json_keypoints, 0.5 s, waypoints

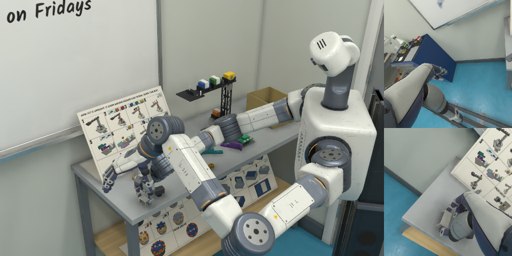R 663 -19 27, 0 0 -100, 81 -59 0, 24, tips 15 19 124, 15 74 126, 6 43 74, -10 40 66, -21 39 59. L 599 309 332, 0 0 -100, -100 0 0, 96, tips 15 12 123, 21 -106 124, 4 -106 125, -13 -107 122, -28 -104 102. Base. Camera 287 1218 1039, 14 -86 -48, -99 -16 1
{"right": {"points": [662.5, -19.6, 147.1, 644.6, -6.0, 27.1, 680.5, -32.2, 27.0], "thumb": [15.1, 19.1, 124.5], "index": [15.1, 73.6, 125.7], "middle": [6.5, 43.5, 73.8], "ring": [-9.6, 40.2, 65.8], "little": [-21.0, 38.7, 59.3]}, "left": {"points": [598.9, 309.2, 451.7, 540.9, 309.1, 331.7, 656.9, 309.1, 331.7], "thumb": [15.1, 12.0, 123.1], "index": [21.1, -105.6, 124.2], "middle": [4.0, -106.2, 125.3], "ring": [-12.6, -106.9, 121.5], "little": [-28.1, -104.4, 102.2]}, "base": [0.0, 0.0, 0.000]}

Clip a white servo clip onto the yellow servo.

{"right": {"points": [662.5, -19.5, 147.2, 651.4, -10.8, 27.3, 673.6, -27.1, 27.2], "thumb": [16.1, 31.3, 122.6], "index": [16.5, 60.4, 123.2], "middle": [6.5, 43.5, 69.8], "ring": [-9.6, 40.2, 62.1], "little": [-20.5, 38.8, 56.2]}, "left": {"points": [598.8, 309.1, 451.7, 540.8, 309.1, 331.7, 656.8, 309.1, 331.7]}, "base": [0.1, 0.1, 0.000]}
